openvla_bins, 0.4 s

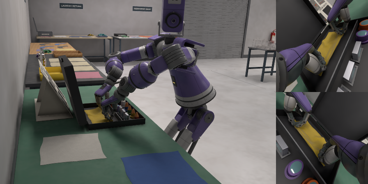R -210 90 1617, -3 96 27, -74 16 -65, 0, tips 17 42 122, 23 51 124, 7 43 124, -10 43 56. L -154 137 1457, -3 96 27, 97 10 -22, 0, tips 17 -38 123, 23 -52 124, 7 -46 125, -10 -43 56. Base. Camera 556, 3 -96 -27

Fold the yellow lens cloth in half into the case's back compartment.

131 128 129 128 128 128 49 127 113 132 129 139 130 129 145 130 128 126 136 130 129 130 128 128 126 53 127 141 132 129 118 130 128 107 131 128 130 135 128 128 128
